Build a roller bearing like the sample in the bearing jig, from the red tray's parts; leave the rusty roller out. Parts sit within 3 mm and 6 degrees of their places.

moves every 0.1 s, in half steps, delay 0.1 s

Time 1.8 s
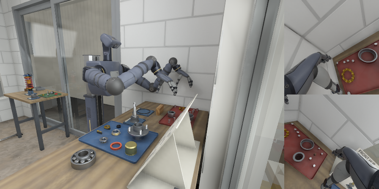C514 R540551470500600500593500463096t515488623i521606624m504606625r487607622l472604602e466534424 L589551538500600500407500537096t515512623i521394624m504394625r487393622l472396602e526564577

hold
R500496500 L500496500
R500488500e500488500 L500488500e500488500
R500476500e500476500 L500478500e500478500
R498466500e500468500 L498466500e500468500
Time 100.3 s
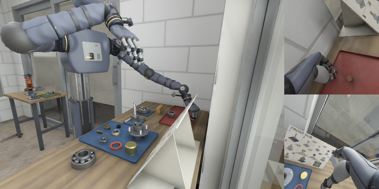C514 R488503385500600500575500433096t515488623i521606624m504606625r487607622l472604602e403486368 L584600468500600500457500590004t515467625i515439626m506456574r490460565l478460559e515528536

Lt500494498m500500497r500500497
Lm500500497l500500498
hold
Lm500500497r500499498l500499498
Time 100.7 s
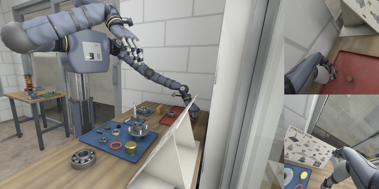C514 R488503385500600500575500433096t515488623i521606624m504606625r487607622l472604602e403486368 L584600468500600500457500590004t515466625i516440626m507456570r490460562l479460556e515528536

L498496500
L496482502
L490464508
L470444524500496500500
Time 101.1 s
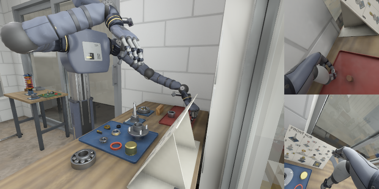C514 R488503385500600500575500433096t515488623i521606624m504606625r487607622l472604602e403486368 L583597468500600500457500590004t515466625i516440626m507456567r490459560l479459554e515527540

L446432539500492500500
L423430557500490500500
L407436567500488502500e479442628
L399448571500486502500
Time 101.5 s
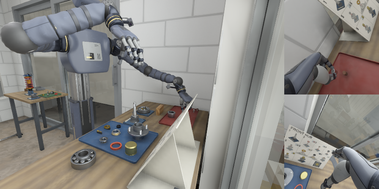C514 R488503385500600500575500433096t515488623i521606624m504606625r487607622l472604602e403486368 L570583478501600500451500587004t515466625i516440626m507456567r490459560l479459554e511519566

L397458573500486502500
L397468571500484502500
L401474569500484502500
L413482561500486502500
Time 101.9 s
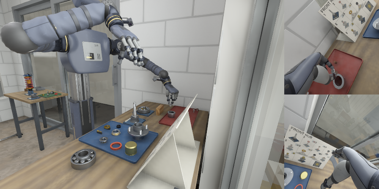C514 R488503385500600500575500433096t515488623i521606624m504606625r487607622l472604602e403486368 L548574494501600500441500581004t515466625i516440626m507456567r490459560l479459554e506497587

L428488549500488502500
L434494543500488502500
L426498549500484502500
L411502563500480502500
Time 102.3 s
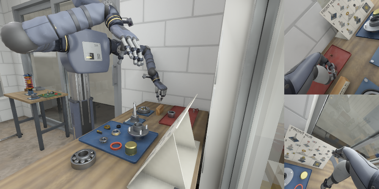C514 R488503386500600500575500433096t515488623i521606624m504606625r487607622l472604602e403486368 L533572504501600500435500576004t515466625i516440626m507456567r490459560l479459554e509476587

L401508571500474500500
L397522575500468500500
L403540569500468502500
L423558553500472502500
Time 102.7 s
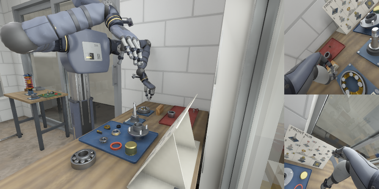C514 R488503385500600500575500433096t515488623i521606624m504606625r487607622l472604602e403486368 L509575521500600500420500559004t515466625i516440626m507456567r490459560l479459554e508470587

L450566538500480500500
L474556520502490500500
L490538506502496500500
hold
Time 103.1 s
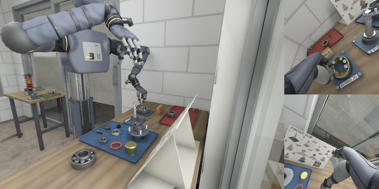C514 R488503385500600500575500433096t515488623i521606624m504606625r487607622l472604602e403486368 L500587528500600500413500549004t515466625i516440626m507456567r490459560l479459554e506482590

hold
L500500500
hold
hold
hold
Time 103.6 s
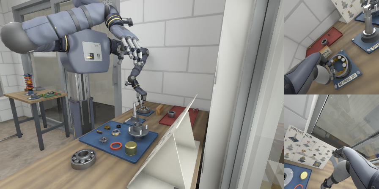C514 R488503385500600500575500433096t515488623i521606624m504606625r487607622l472604602e403486368 L500589528500600500413500549004t515466625i516440626m507456567r490459560l479459554e505484590

hold
L502512502
L504524502
L502524500
L500516500
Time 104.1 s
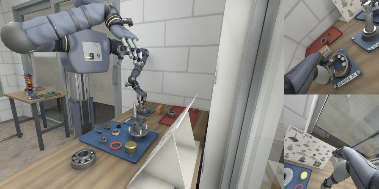C514 R488503385500600500575500433096t515488623i521606624m504606625r487607622l472604602e403486368 L500592528500600500413500549004t515466625i516440626m507456567r490459560l479459554e504486590

L500508500
hold
L500500500
hold
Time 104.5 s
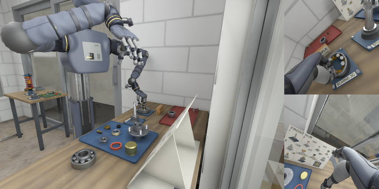C514 R488503385500600500575500433096t515488623i521606624m504606625r487607622l472604602e403486368 L500594528500600500413500549004t515466625i516440626m507456567r490459560l479459554e504489591

Lt501496499i501504499
Lt500499500i500501500
L500500500500498500500t500501500i500499500
Lt500502500i500498500
L500498500500498500500t500503500i500497500
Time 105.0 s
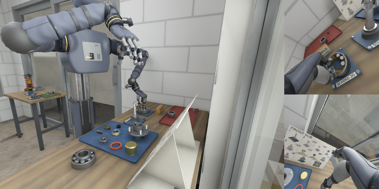C514 R488503385500600500575500433096t515488623i521606624m504606625r487607622l472604602e403486368 L500594528500600500412500548006t515468625i516438626m507456567r490459560l479459554e504489591

Lt500504500i499496500
L500498500500498500500t500505500i499495500m500500502r500500502l500500502
L504484500m500501504r500502503
L512466498500498500500m500502504r500502503
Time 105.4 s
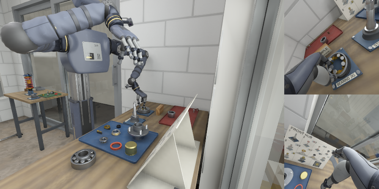C514 R488503385500600500575500433096t515488623i521606624m504606625r487607622l472604602e403486368 L500594528500600500412500547012t515472625i515434626m507456568r490459561l479459555e504489591

L534450498500496500500m500501503r500501503l500500502
L562440497500492500500m500500502
L590440495500490500500m500499502l500500502
L608448495500488500500r500499501
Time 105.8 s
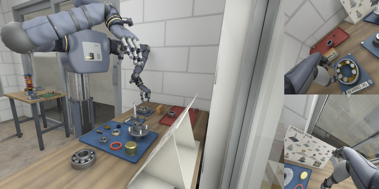C514 R488503385500600500575500433096t515488623i521606624m504606625r487607622l472604602e403486368 L514581527500600500409500542014t515474625i515432626m507457572r491461564l478459558e508472588

L618458497500486500500m499499502r500499502l501502502
L622466495500486500500
L624474495500486500500l500501501
L624480495500486500500
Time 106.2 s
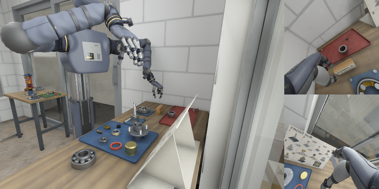C514 R488503385500600500575500433096t515488623i521606624m504606625r487607622l472604602e403486368 L541573526500600500405500532014t515474625i515432626m506457574r491460566l479461560e508464586

L626488495500484500500
L626494495500484498500
L628498495500484498500
L628504499500484498500
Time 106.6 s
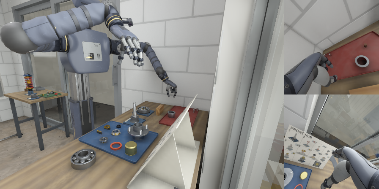C514 R488503385500600500575500433096t515488623i521606624m504606625r487607622l472604602e403486368 L565571525500600500403500522014t515474625i515432626m506457574r491460566l479461560e509472587

L624516499500484500500
L620528495500486500500
L616542491502486498500
L610554491502486498500
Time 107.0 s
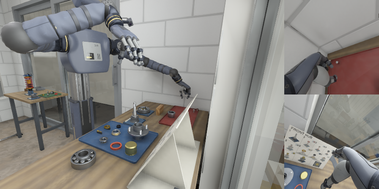C514 R488503386500600500575500433096t515488623i521606624m504606625r487607622l472604602e403486368 L596576525500600499400500509014t515474625i515432626m506457574r491460566l478461560e509511576

L586566491502490498500
L558570495502494498500
L528560496502496498500
L510540498
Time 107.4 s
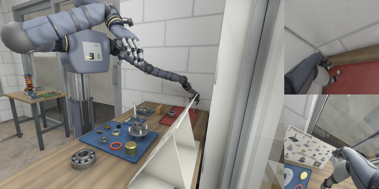C514 R488503385500600500575500433096t515488623i521606624m504606625r487607622l472604602e403486368 L610590523499600499400499503014t515474625i515432626m506457574r491460566l478461560e515521556

L502520500
L500506500
hold
hold
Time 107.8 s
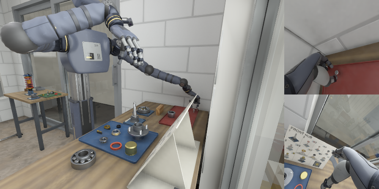C514 R488503385500600500575500433096t515488623i521606624m504606625r487607622l472604602e403486368 L610593524500600500400500503014t515474625i515432626m506457574r491460566l478461560e515522554

hold
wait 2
L500514500
L500530500
L500530498
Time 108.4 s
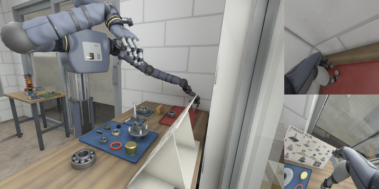C514 R488503385500600500575500433096t515488623i521606624m504606625r487607622l472604602e403486368 L610595523500600500400500504014t515474625i515432626m506457574r491460566l478461560e515523552

L500522498
L500512500
hold
L500500500
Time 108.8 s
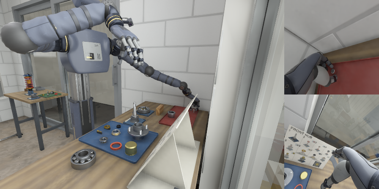C514 R488503385500600500575500433096t515488623i521606624m504606625r487607622l472604602e403486368 L610600523500600500400500503014t515474625i515432626m506457574r491460566l478461560e515524550

hold
Lt500495500i500507500
Lt500494500
Lt500494500i501508500
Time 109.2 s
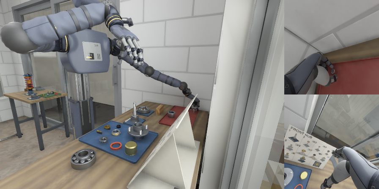C514 R488503385500600500575500433096t515488623i521606624m504606625r487607622l472604602e403486368 L611600523500600500400500503011t515471625i515435626m506457574r491460566l478461560e515524550

Lt500494499i501508499
Lt500495500i501508500
Lt501496499i501506498m500500499r500500499
Lt501494498i501507497m500500497r500500497l500500498
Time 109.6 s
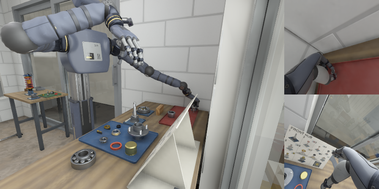C514 R488503385500600500575500433096t515488623i521606624m504606625r487607622l472604602e403486368 L611600523500600500400500503005t515468625i515441627m506456574r491460566l478461560e515524550

Li501506497l501500497
Li501505498m501500497r499500497
Lm501500497r499500497l501499497
hold
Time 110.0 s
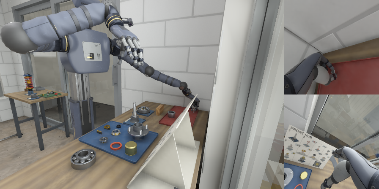C514 R488503385500600500575500433096t515488623i521606624m504606625r487607622l472604602e403486368 L611600523500600500400500503004t515468624i516441626m507456570r490460562l479461556e515524550

L498496500m500500497r500499498
L496482500
L488464500500502500500
L464446502500504500500
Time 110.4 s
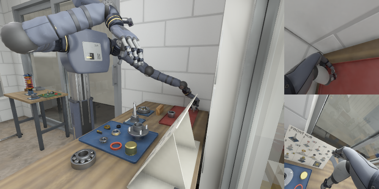C514 R488503385500600500575500433096t515488623i521606624m504606625r487607622l472604602e403486368 L610597523500600500400500504004t515468624i516441626m507456568r490459561l479460555e515524551

L436436501500506500500
L410434501500508500500
L390440501500512500500
L378450499500514502500e473404598
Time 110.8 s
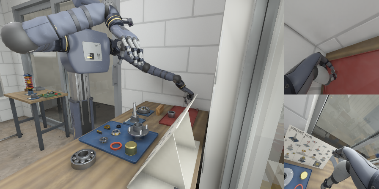C514 R488503385500600500575500433096t515488623i521606624m504606625r487607622l472604602e403486368 L594584524501600500400501509004t515468624i516441626m507456568r490459561l479460555e509518571

L374458499498514502500
L374464497498514502500e506346550
L372472495500514502500
L368480497500514504500e532334478
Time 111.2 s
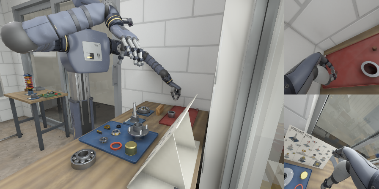C514 R488503386500600500575500433096t515488623i521606624m504606625r487607622l472604602e403485368 L564574524502600500402502520004t515468624i516441626m507456568r490459561l479460555e507481588

L366486497500516504500
L368488501500516504500
L368494503500516504500
L370502505500516502500
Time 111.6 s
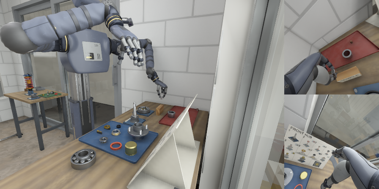C514 R488503385500600500575500433096t515488623i521606624m504606625r487607622l472604602e403486368 L534572523500600501405500532004t515468624i516441626m507456568r490459561l479460555e510463584

L370510503500516500500
L374524499500516502500
L382538497500516502500
L404554499500514500500
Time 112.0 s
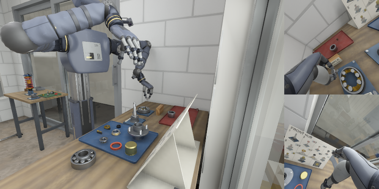C514 R488503385500600500575500433096t515488623i521606624m504606625r487607622l472604602e403486368 L507577523500600500410500543004t515468624i516441626m507456568r490459561l479460555e508473587

L430562501500512500500
L460554502
L484540500500502502500
L496522500
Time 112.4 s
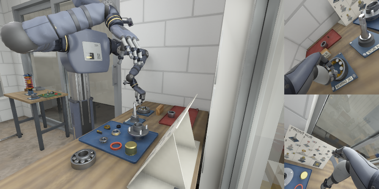C514 R488503386500600500575500433096t515488623i521606624m504606625r487607622l472604602e403486368 L497587523500600500412500548004t515468624i516441626m507456568r490459561l479460555e504487591

hold
L500500500
hold
hold
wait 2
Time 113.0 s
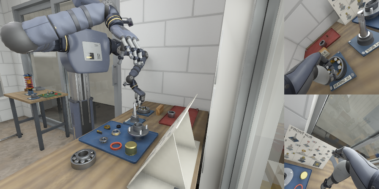C514 R488503385500600500575500433096t515488623i521606624m504606625r487607622l472604602e403486368 L496589523500600500412500548004t515468624i516441626m507456568r490459561l479460555e503490591

L500512500
L502524500
L502524500
L500518500
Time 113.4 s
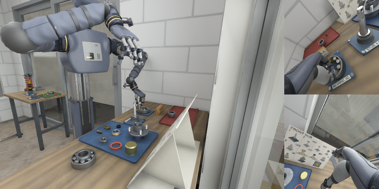C514 R488503385500600500575500433096t515488623i521606624m504606625r487607622l472604602e403486368 L497593523500600500412500548004t515468624i516441626m507456568r490459561l479460555e501493592

L500510500
hold
hold
Lt501496499i500504499r500500499l500500499
Lt500499500i500501500l500500499
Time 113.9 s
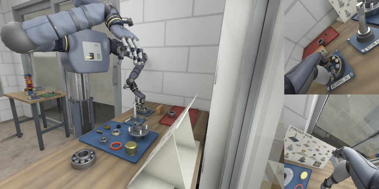C514 R488503385500600500575500433096t515488623i521606624m504606625r487607622l472604602e403486368 L497594523500600500412500548004t515468624i516441626m507456568r490459561l479460555e501494592

L500500502500498500500t500501500i500499500r500500501l500500501
Lt500502500i500498500r500500501l500500501
L498500500500498500500t500503500i500497500
L500496500t500504500i500496500
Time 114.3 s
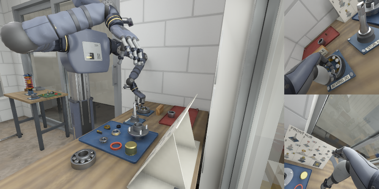C514 R488503385500600500575500433096t515488623i521606624m504606625r487607622l472604602e403486368 L497594523500600500412500548007t515469625i516440626m507456568r490459561l479460555e501495592

L504482500500498500500t500504500i499493500m500500502r500500502l500500501
L514464500l500500502
L536446502502498498500m500500502r500501503
L560436505504496498500i500499499m500500502r500500502l500500502
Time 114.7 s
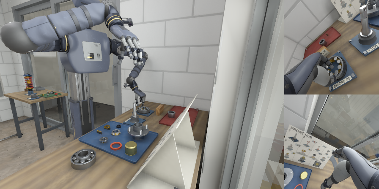C514 R488503385500600500575500433096t515488623i521606624m504606625r487607622l472604602e403486368 L499589524500600500411500546014t515474625i515433626m507456569r490459563l478460557e504486590

L584444505506496496500m500500502r500500502
L604456507508496496500m500500502r500500502
L614464509508496496500m499500502l501500501e516426476
L618470509506498496500m499500502e512438478
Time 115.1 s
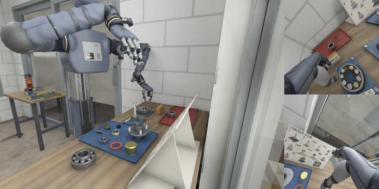C514 R488503385500600500575500433096t515488623i521606624m504606625r487607622l472604602e403486368 L519577525503600505410500543015t515474625i515432625m507456572r490460565l478460558e509468586

L618484509508500496500m500500502l500501501e506470488
L622494507508500496500l500501501e504498496
L622500509508500496500i500501500m500500501e506518498
L620500509508502496500e504534502
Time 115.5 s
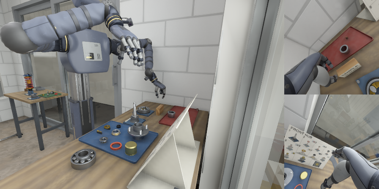C514 R488503385500600500575500433096t515488623i521606624m504606625r487607622l472604602e403486368 L543574527505599511410500543015t515474625i515432625m506456574r490460566l478461559e510464584

L602500507506502496500e502542504
L582500505504500496500e492560518
L572498507506500494500e468602536
L578498511506500494500e456642532
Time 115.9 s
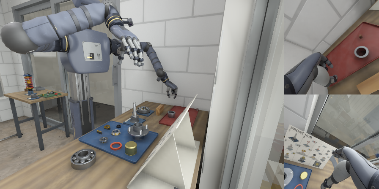C514 R488503385500600500575500433096t515488623i521606624m504606625r487607622l472604602e403486368 L566574528507599515410499544014t515474625i515433625m506456574r490460566l479461560e510474585

L590500509506502496500e466648502
L600502507508504496500e490630466
L610504505508504496500e515598442
L618502505508504494500
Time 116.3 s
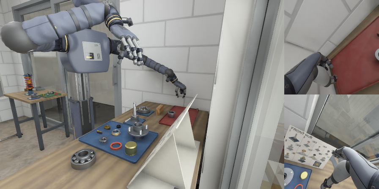C514 R488503386500600500575500433096t515488623i521606624m504606625r487607622l472604602e403485368 L585574531509598519410500544014t515474625i515433625m506456574r490460566l479461560e504503586

L622498507510506494500
L620498509510504494500
L598498509508504494500
L572498507508502494500
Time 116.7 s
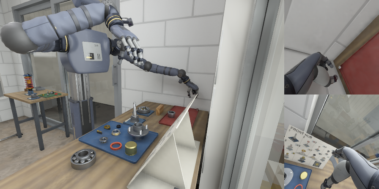C514 R488503385500600500575500433096t515488623i521606624m504606625r487607622l472604602e403486368 L612575532512596524411499547014t515474625i515433625m506456574r490460566l479461560e514515566

L540496506
L516496506
hold
L502498506
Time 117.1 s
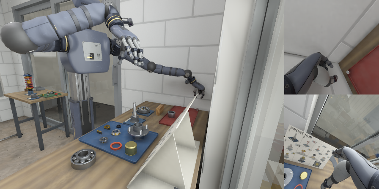C514 R488503385500600500575500433096t515488623i521606624m504606625r487607622l472604602e403486368 L622575533514595527412499547014t515474625i515433625m506456574r490460566l479461560e519515554

hold
hold
L500500500
R500508500e498504500 L498508500e498508502
